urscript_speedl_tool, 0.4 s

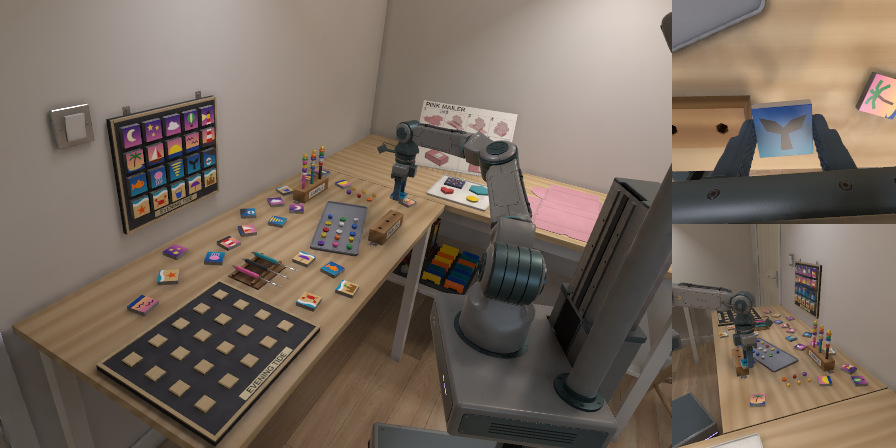R 281 646 1427, 1 100 1, 42 -1 91, 49. Base. Camera 1536, 5 48 87, 100 -9 0

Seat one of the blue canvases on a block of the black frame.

speedl(in_tool([0.034, -0.261, -0.004, 0.00, 0.01, 0.02]), a=5)
rq_move(155)
set_base([0.000, 0.000, 0.000])
